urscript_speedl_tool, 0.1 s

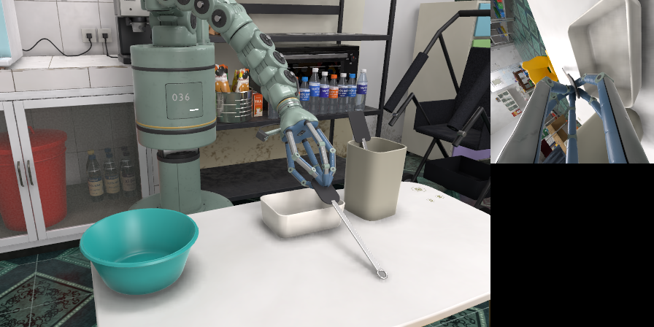R 174 332 828, 30 62 -73, 80 24 54, 0, tips 0 0 189, 13 -4 190, 8 11 191, -3 4 192, -6 -2 191. Camera 972, 0 33 94, 100 -1 0

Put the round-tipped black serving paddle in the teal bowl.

speedl(in_tool([0.030, -0.024, -0.074, 0.14, -0.46, -0.03]), a=5)
rq_move(141)
set_thumb([0.000, 0.000, 0.000])
set_index([0.000, 0.000, 0.000])
set_middle([0.000, 0.000, 0.000])
set_ring([0.000, 0.000, 0.000])
set_little([0.000, 0.000, 0.000])
